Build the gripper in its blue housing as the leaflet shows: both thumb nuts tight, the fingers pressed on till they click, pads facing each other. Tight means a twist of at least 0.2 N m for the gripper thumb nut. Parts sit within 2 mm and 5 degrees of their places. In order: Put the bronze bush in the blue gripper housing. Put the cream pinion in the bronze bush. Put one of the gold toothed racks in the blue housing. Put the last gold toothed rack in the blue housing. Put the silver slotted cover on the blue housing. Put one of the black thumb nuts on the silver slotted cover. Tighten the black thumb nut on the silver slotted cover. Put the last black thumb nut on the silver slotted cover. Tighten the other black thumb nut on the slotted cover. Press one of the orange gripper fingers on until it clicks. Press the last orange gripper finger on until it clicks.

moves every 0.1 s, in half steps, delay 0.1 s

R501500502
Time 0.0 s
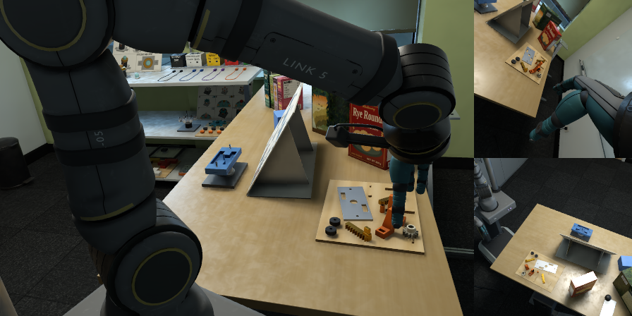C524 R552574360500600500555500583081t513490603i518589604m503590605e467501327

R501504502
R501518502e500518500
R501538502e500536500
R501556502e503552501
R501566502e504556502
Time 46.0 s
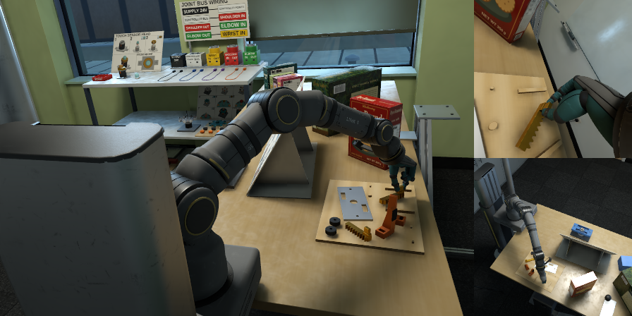C524 R599636476500600500594500535003t513527604i514549606m505537555e513560428

R454370524500490500500
R432354535500486500500
R419346543498482501500
R412344548499482503500
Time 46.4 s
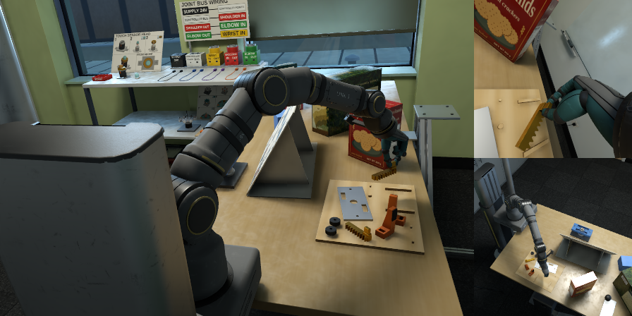C524 R591613480501600500591499541003t513527604i514549606m505537554e504546425

R410344549499480503500
R407346548499480503500
R402348551498480501500
R397354554498478501500
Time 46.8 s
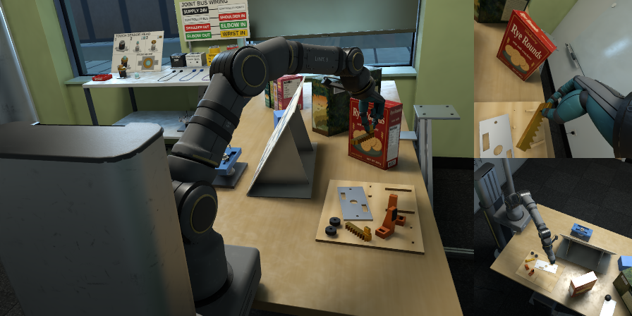C524 R578592487500600500587500550003t513527604i514549606m505537554e498539423

R387362561498476501500
R379372563501474502500
R371384569501472502500
R364396573501472502500
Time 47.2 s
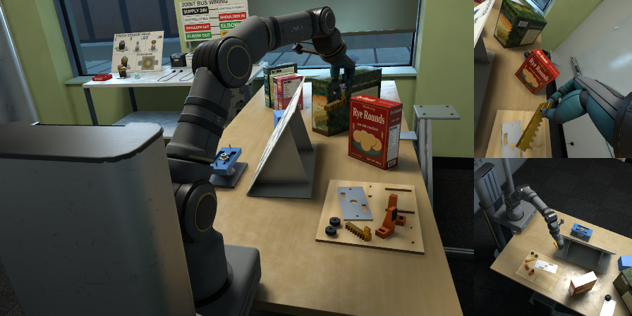C524 R561570497500600500580500561003t513527604i514549606m505537554e490533421

R356416575498470501500
R349442580498468501500
R346478582498466501500
R344512583498466501500
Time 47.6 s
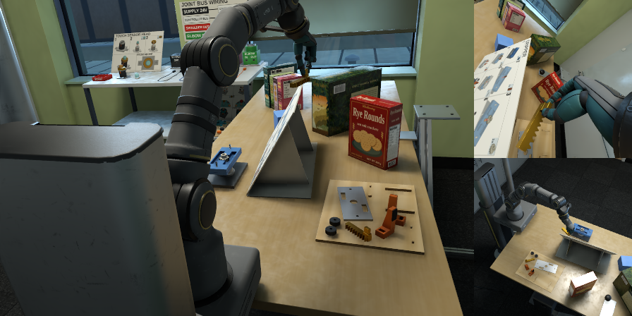C524 R538558509500600499568501573003t513527604i514549606m505537554e485533423

R348544581498468501500
R351566579501468502500
R359586576501470502500
R367602571501472502500t502511497m500501499
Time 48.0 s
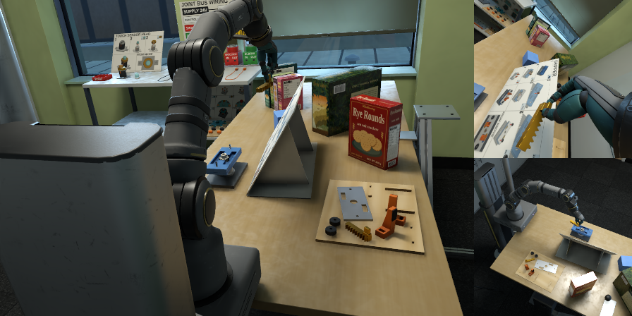C524 R514564522500600499555501584003t513527604i514549606m505537554e478533426

R378618564500474500500
R384630560500476500500
R391636556500476500500
R396638556499478503500
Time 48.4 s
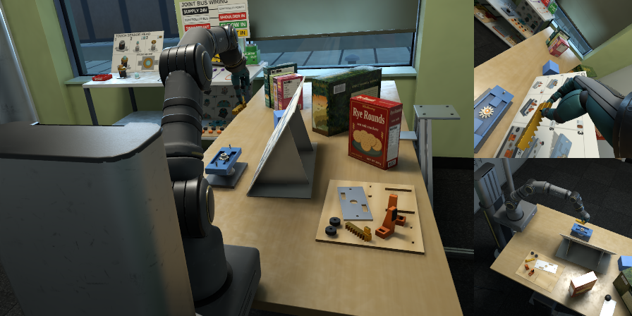C524 R494583532500600499542501591004t513527604i514549606m505538553e473536430

R402636551501478502500
R409630547501480502500
R427616538500484500500
R447600528500488500500
